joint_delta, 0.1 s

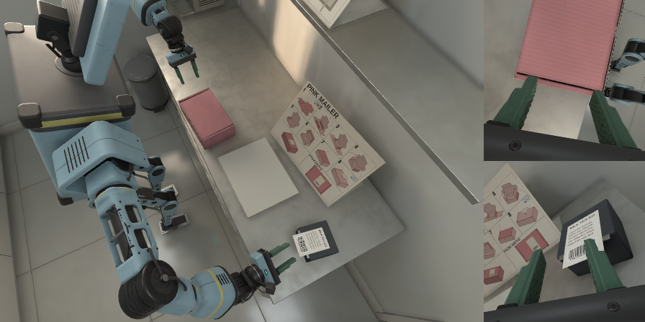R joints 43 95 -79 85 75 48 -137, 423 -647 134, 98 9 -19, 0 -90 -44, 44. L joints 131 55 -124 126 -81 45 -21, 397 163 183, 5 -43 -90, -100 -9 -1, 60. Torso joints 454. Base. Camera 235 -677 1071, 19 39 -90, 90 -44 0

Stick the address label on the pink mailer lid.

R494487505486481504606490 B500500500
